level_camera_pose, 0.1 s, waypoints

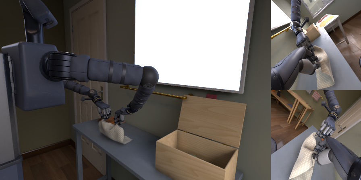R -110 391 993, -19 97 15, -75 -24 62, 1, tips 16 43 122, 20 58 125, 4 59 125, -13 54 122, -28 57 109. L -218 381 1063, 19 97 -15, -75 24 61, 0, tips 16 -44 122, 21 -57 125, 4 -52 123, -13 -51 122, -28 -53 109. Camera 506, 0 15 99, 100 -1 0
R473598498481597515425476562001t500500500i500500500m500500500r500500500l500500500 L446595516519597485425524561000t500500500i500500500m500500500r500500500l500500500

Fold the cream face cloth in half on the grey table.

R468595493485598511422481560000t501512495i500491497m500495498l500501500 L442595511520596483427526563000t501488495i498510497r500499500
